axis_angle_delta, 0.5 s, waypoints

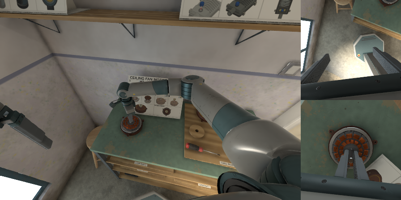R 621 -29 943, 0 0 -100, 99 14 0, 14. L 357 284 1277, 0 0 -100, 0 -100 0, 128. Base. Camera 136 -22 1592, 68 -21 -70, -29 -96 0

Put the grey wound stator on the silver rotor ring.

right position: -0.1 0.1 -0.9; rotation: 0.20 -0.96 0.19 0.1; gripper: 0.0
left position: -0.1 0.0 0.0; rotation: 0.68 -0.73 -0.04 0.1
base: 0.0 0.0 0.0
